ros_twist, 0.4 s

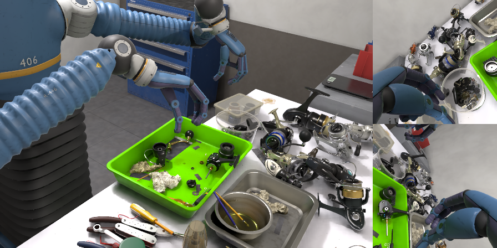R 690 67 192, 42 9 -90, 50 81 31, 33, tips 15 14 145, 23 62 142, 6 62 142, -10 63 137. L 613 379 194, -8 -1 -100, -94 -32 8, 33, tips 15 -14 144, 24 -62 142, 6 -62 142, -9 -31 71. Camera 1088 -529 608, -48 72 -51, 80 59 8

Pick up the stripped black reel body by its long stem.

right_twist: {linear: {x: 0.043, y: 0.125, z: -0.086}, angular: {x: -0.10, y: -0.33, z: 0.65}}
right_gripper: {position: 0.021}
right_thumb: {thumb_x: 0.000, thumb_y: 0.006, thumb_z: -0.001}
right_index: {index_x: 0.000, index_y: 0.002, index_z: -0.001}
right_middle: {middle_x: 0.000, middle_y: 0.002, middle_z: -0.001}
right_ring: {ring_x: 0.000, ring_y: 0.000, ring_z: 0.000}
left_twist: {linear: {x: -0.053, y: -0.131, z: -0.057}, angular: {x: -0.01, y: 0.05, z: 0.23}}
left_gripper: {position: 0.020}
left_thumb: {thumb_x: 0.000, thumb_y: -0.008, thumb_z: -0.001}
left_index: {index_x: -0.001, index_y: -0.001, index_z: -0.001}
left_middle: {middle_x: 0.002, middle_y: 0.001, middle_z: -0.001}
left_ring: {ring_x: -0.002, ring_y: -0.002, ring_z: -0.002}
